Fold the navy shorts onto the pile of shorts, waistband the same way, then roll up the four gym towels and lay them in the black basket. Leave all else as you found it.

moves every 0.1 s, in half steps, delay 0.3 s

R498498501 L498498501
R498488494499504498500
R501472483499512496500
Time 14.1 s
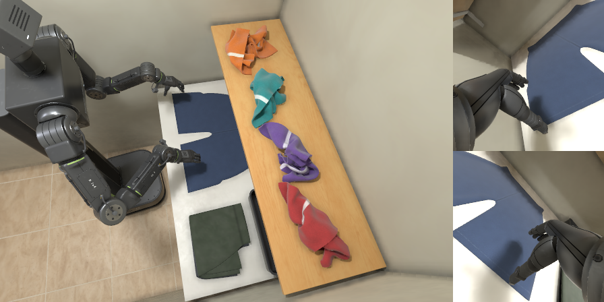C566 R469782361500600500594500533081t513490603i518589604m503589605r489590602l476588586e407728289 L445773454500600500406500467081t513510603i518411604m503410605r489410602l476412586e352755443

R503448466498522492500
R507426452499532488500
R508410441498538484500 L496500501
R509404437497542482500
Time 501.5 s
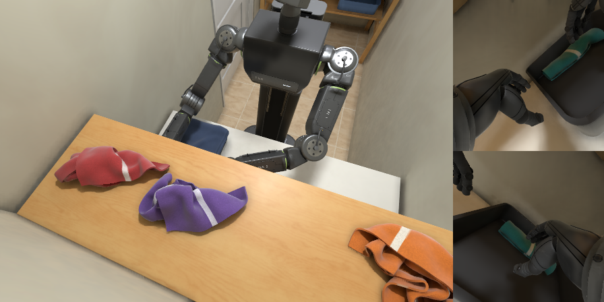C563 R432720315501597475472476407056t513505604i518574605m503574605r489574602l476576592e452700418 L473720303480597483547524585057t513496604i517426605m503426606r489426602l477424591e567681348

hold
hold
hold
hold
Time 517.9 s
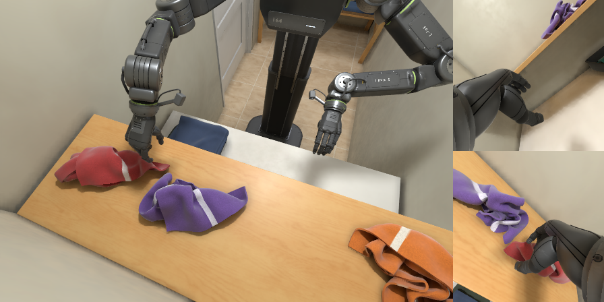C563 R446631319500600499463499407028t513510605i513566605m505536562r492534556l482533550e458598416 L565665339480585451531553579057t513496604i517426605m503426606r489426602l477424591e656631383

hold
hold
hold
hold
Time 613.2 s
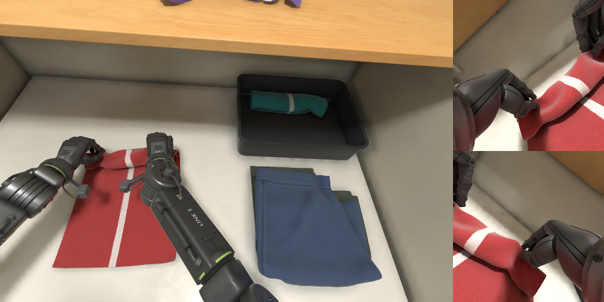C558 R459633330482586547487450586001t514529604i519543606m503541607r489538602l477540592e514591230 L421634326514586549496550413000t514472604i519458605m503460607r489461603l476460592e384596216

R503512457528502505500i495472484e510510469 L502512460530496499500
R502510455521502504500 L502514460
R503510457 L502514460512498500500
R502510460 L502512462e520498470
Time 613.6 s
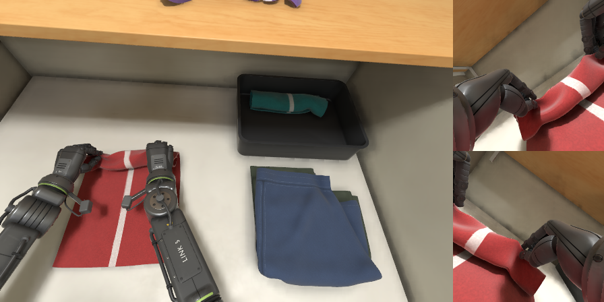C558 R460633326480573565491433573000t514529604i519544606m503541607r489538602l477540592e506597218 L421632323514573567499567426000t513472604i519458605m503459607r489461603l476460592e400600205

R502512460500500500500 L501514461e504498470
R501512461496498500500 L502516462496500500500e489500469
R502514462490498499500 L503516464491500500500e481500471
R503516468487498498500 L503516468487500501500
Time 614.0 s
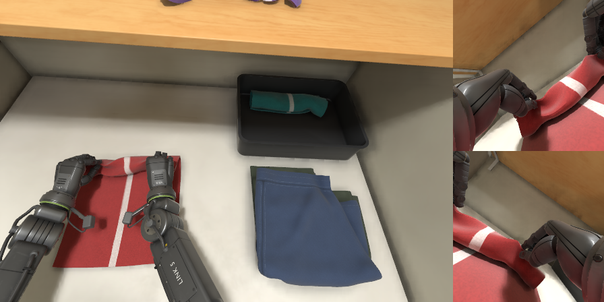C558 R460634320479567571493426567000t514529604i519544606m503541607r489538602l477540592e510598214 L421634317514567573500574432000t513471603i519458605m503459607r489461603l476460592e410600199

R501516474486500496500e492506470 L503516473485502502500
R500514479486500496500e496504481 L501516481487502501500
R501510486489498497500 L499512487488502500500
L501508493
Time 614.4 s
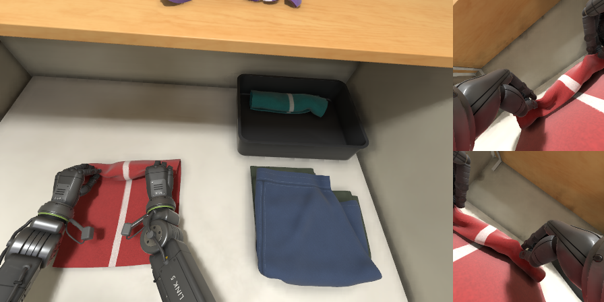C558 R460637314479570568492429570000t514529604i519544606m503541607r489538602l477540592e511599209 L421637311513570571500571430000t513471604i519458605m503459607r489461603l476460592e408599194

L500506496496500500500
R499502498
R499500498 L499502498
R499500498
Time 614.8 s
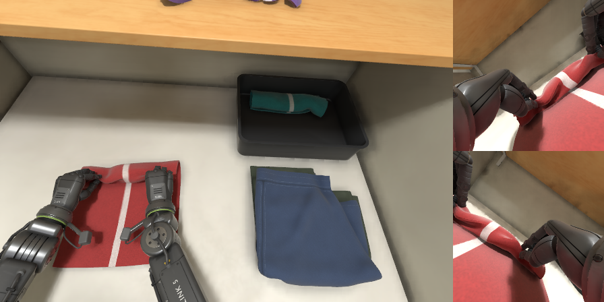C558 R460639311480575563490434574000t514529604i519544606m503541607r489539602l477540592e510599206 L421639308514574566499566425000t513472604i519458605m503459607r489461603l476460592e404600192

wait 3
R499500498
R499502498498502501500
hold
hold
R501498497500500500500
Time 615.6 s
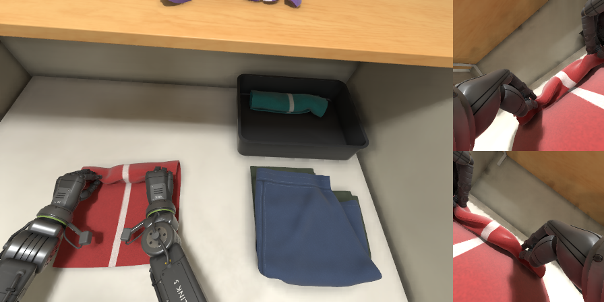C558 R460639311480575563490434575000t514529604i519544606m503541607r489539602l477540592e510599206 L421639308514575565499566425000t513472604i519458605m503459607r489461603l476460592e404600192

hold
hold
R501500495486500496500e508498502 L501502493485502502500
R501498490474498494500t503530484i497481490m502493494r499505501l498505501 L500502488470502503500t503470485i497517491m501507494r499495501l499495501
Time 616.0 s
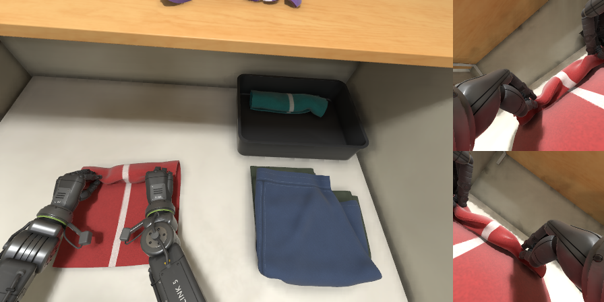C558 R460640311480575563490435575000t514529604i519544606m503541607r489539602l477540592e510599206 L421639308514575565499566425000t513472604i519458605m503459607r489461603l476460592e404600192

R500496484461496492500t500508497i499502499m500511500r499512501l497514502 L502500483459504505500t501491497i499496500m500489501r499488501l498484501
R498498480455494489500t498488501i499516500m500519499r499523500l499523500 L501498481455504505500t499511501i500482501m500481499r499478500l499479500
R499500482450494489500t498483502i499519499m498520499r500517500 L502498483452506504500t499516501i499480499m500480498r501483499l501480499
R499502487449494488500t498481501i499519498m499515498r501510499 L502498487449506504500t498520501i499481497m500483497r501490499l502489499
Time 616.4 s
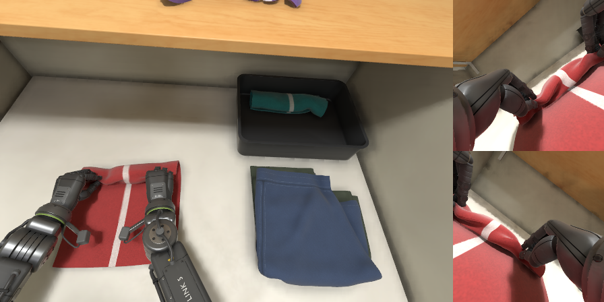C558 R460639310481580557490441580001t515530603i519545606m504542607r489541603l476543593e511599206 L421640307513580558498559419001t514471603i518457606m504457607r489459603l476457593e400600193

R500500491450494489500t499491500i500509499m500507499r501507499l502506499 L501498493449506504500t499509500i499489498m500493499r501493499l502494499
R497500495450494489500t500498500i500502500 L501498497450506505500t500502500i500497500
R497498499450494489500t500501500 L500496500452506504500i500502501
R498496501451494491500i500498500 L501496502452506504500l500499500
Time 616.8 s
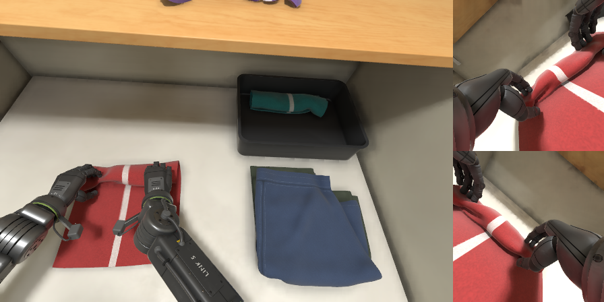C558 R460640307485593534485464592038t512514605i517565605m503564605r489560603l476563592e522596216 L422640304512593535495536407038t513486604i517435604m504435605r489440602l476436592e386599198

R499490503461496492500m500499500 L501492502461504504500m500502500
R499484503472496495500i500499500 L499486503471504502500i500502500
R500476504481498495500 L500478504480502502500
R499468507485498497500 L500470509485502502500
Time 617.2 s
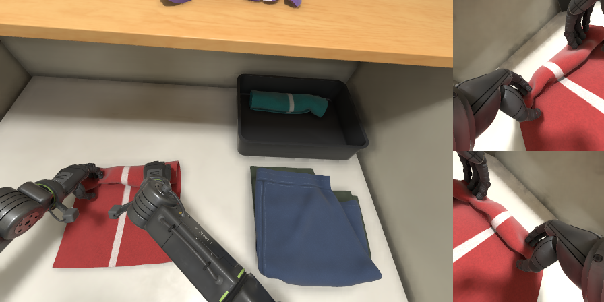C558 R460640306490599508481490598038t512514604i518565605m503565605r489565602l477566592e524591227 L422640304510599509491510401038t513486604i517435605m503435605r489436602l477434592e380597208

R498464517485498497500 L499464519485500502500
R497462532485498497500 L499462531484502500500
R498468545481498495500 L498466545482502501500
R496472553479498496500 L497472555479502503500i500499500m500499500
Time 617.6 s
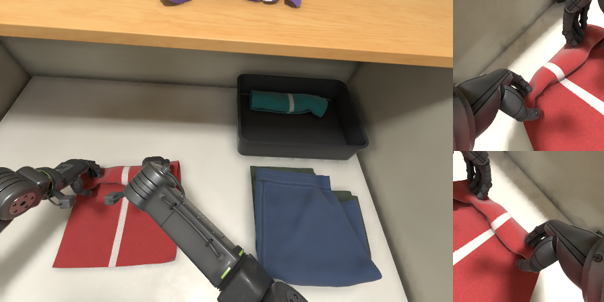C558 R460637307492600496479502598037t512514604i517564605m503564605r489565602l477566592e523588233 L421637304509600497490498401037t513486604i517436605m504436605r489436602l477434592e380595215

R495480551481498495500e465458564 L497480552480502502500
R496488541485498497500e473460554 L497486543483502503500
R499492526489500497500
L500494512496500500500
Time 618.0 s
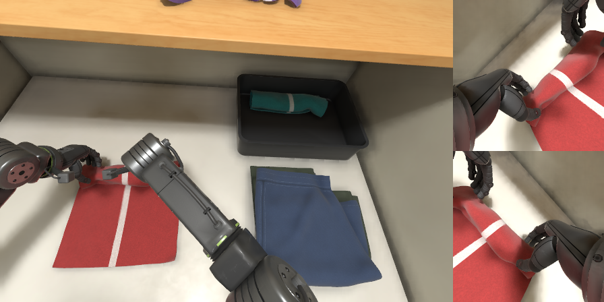C558 R460632314494599485478513597037t512514604i517564605m503564605r489565602l477566592e520584241 L421632311508599486489487401037t513486604i517436605m504436605r489436602l477434592e381593225

hold
hold
hold
hold
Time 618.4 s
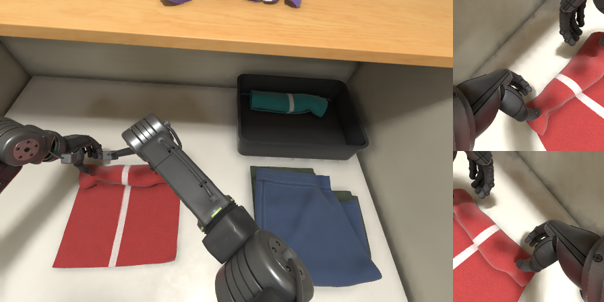C558 R459631318495598479478519596037t512514604i517564605m503564605r489565602l477566592e516579248 L421631316507598480488481402037t513486604i517436605m504436605r489436602l477434592e383590233

R501506502t500503500i500499500r500499500l500499500 L500506500t500498500i500501500r500501500l500501500
R501514506t501508499i500496500m500499500 L500514504t500492499i500504500m500502500
R500524512t500503500i500499500 L499526507t500497500i500501500m500501500
R501532513t500498500 L500534509t500501500
R499538510 L500540504
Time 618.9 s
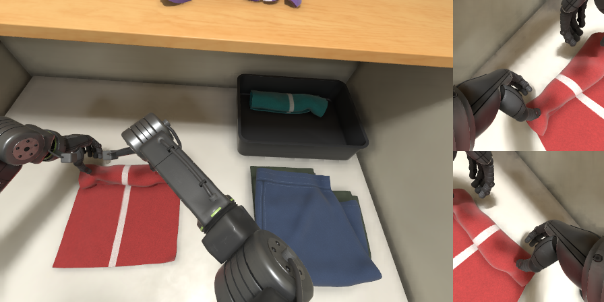C558 R459631319495598479478519596037t513515604i517564605m503564605r489565602l477566592e516579248 L421631316507598480489481402037t513485604i517436605m504436605r489436602l477434592e384590233

R500542504i500501500 L501542502
R500540500t500499500 L502540499
R501536497 L501534497
R501528497 L499528498
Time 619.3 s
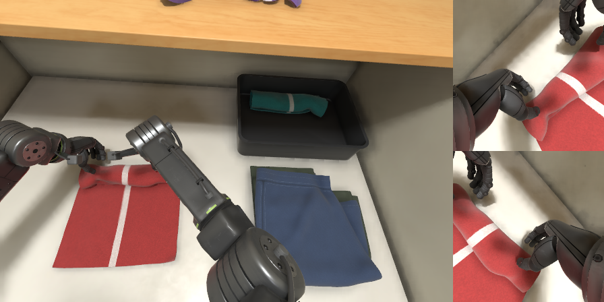C558 R459636321495598479478520596034t513516604i517563605m503563605r489564602l477565592e513578249 L421636317507598480488481402034t513483604i517437605m504437605r489436602l477434592e385589234

R501522497 L499522498
R501514497
Lt500501501
hold
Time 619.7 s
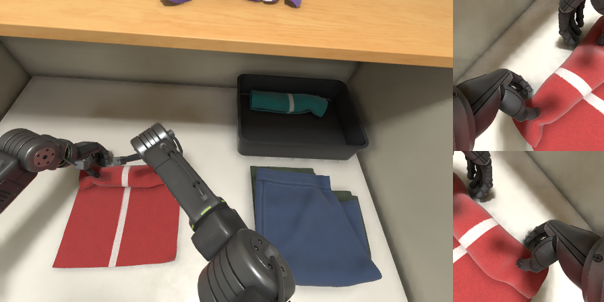C558 R459642321495598479478520596035t513515604i518563605m503563605r489564602l477565592e511579248 L421642317507598480489481402035t513484604i517437605m504437605r489436602l477434592e386590234

hold
Rt500505500i500495500m500496500r500495500l500496500 Lt500495500i500505500m500505500r500505500l500504500
hold
Ri500495500m500496500r500495500l500496500 Li500505500r500505500l500504500
Ri500495500m500496500r500495500l500496500 Lt500495500i500505500m500505500r500505500l500505500
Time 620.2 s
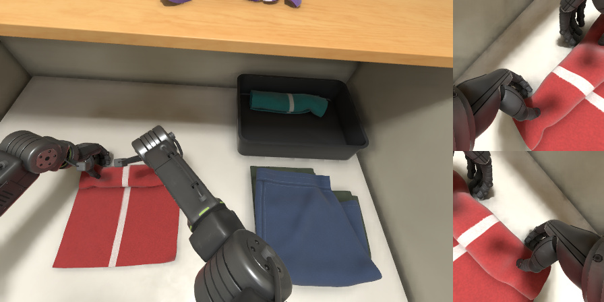C558 R459643321496598479478520596035t513515604i518563605m503563605r489564602l477565592e510579248 L421643318507598480489481402035t512485605i517437605m504437605r489436602l477434592e387590234

Rt500505500i500495500m500496500r500495500l500495500 Li500505500r500505500l500505500
Ri500495500m500496500r500495500l500495500 Lt501495500i500505500m500505500r500505500l500505500
Rt500501500i500495500m500496500r500495500l500495500 Lt501499500i500505500m500505500r500505500l500505500
Ri500495500m500496500r500495500l500495500 Li500505500m500505500r500505500l500506500
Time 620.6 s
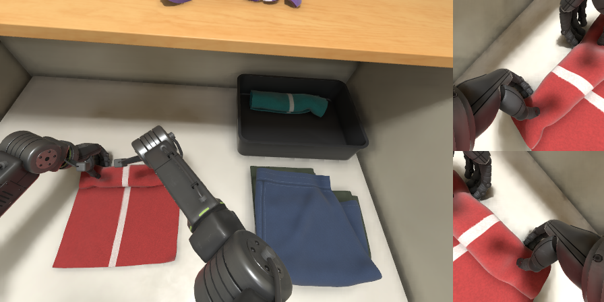C558 R459643321496598479478520596029t513516604i517557605m503558605r489558602l477560592e510579248 L421643317507598480489481402028t512483605i517443605m504442605r489442602l477440592e387590234

Ri500494500m500495500r500495500l500494500 Li500505500m500505500r500505500l500506500
Rt500501500i500494500m500495500r500495500l500494500 Li500505500m500505500r500505500l500506500
R501506497i500494500m500495500r500495500l500494500 Li500506500m500505500r500505500l501506500
Ri500494500m500495500r500495500l500494500 Li500506500m500505500r500505500l501506500
